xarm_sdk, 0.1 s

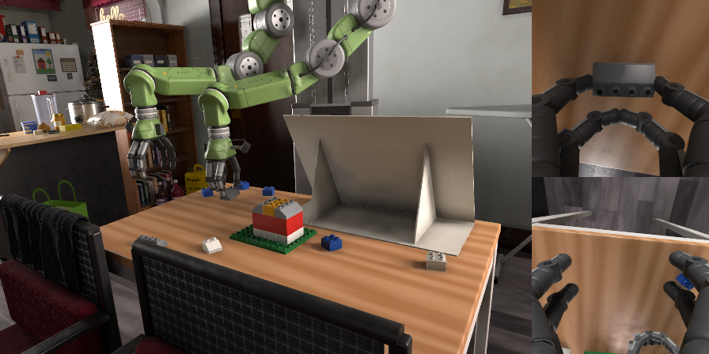R 339 -424 117, -1 0 -100, -100 7 0, 100, tips 19 -58 146, 18 58 146, -18 57 147, -18 -57 147. L 294 -219 56, 0 0 -100, 100 5 0, 56, tips 19 39 146, 18 -33 146, -18 -6 139, -18 4 139. Base. Camera 1180 341 358, -87 -42 -25, -42 91 -6
right.set_servo_cartesian([338.6, -423.8, 117.0, 179.7, -0.2, -94.3])
right.set_gripper_position(676)
right.move_thumb(18.5, -58.0, 146.5)
right.move_index(18.4, 58.4, 146.4)
right.move_middle(-18.4, 57.3, 146.7)
right.move_ring(-18.4, -57.3, 146.7)
left.set_servo_cartesian([293.7, -218.5, 55.8, 179.7, 0.0, 93.0])
left.set_gripper_position(380)
left.move_thumb(18.6, 39.2, 146.1)
left.move_index(18.4, -33.2, 146.1)
left.move_middle(-18.4, -5.6, 139.2)
left.move_ring(-18.4, 4.5, 139.0)
base.move(0.0, 0.0, 0.0)

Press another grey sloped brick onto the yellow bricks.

right.set_servo_cartesian([374.5, -397.3, 110.5, 179.7, -0.1, -78.4])
right.set_gripper_position(675)
right.move_thumb(18.4, -57.5, 146.5)
right.move_index(18.4, 58.3, 146.4)
right.move_middle(-18.4, 56.8, 146.2)
right.move_ring(-18.4, -56.8, 146.1)
left.set_servo_cartesian([310.3, -193.5, 74.5, 179.8, -0.1, 113.7])
left.set_gripper_position(280)
left.move_thumb(18.5, -0.2, 132.9)
left.move_index(18.4, 18.1, 121.1)
left.move_middle(-18.4, 14.3, 127.6)
left.move_ring(-18.4, -15.1, 127.4)
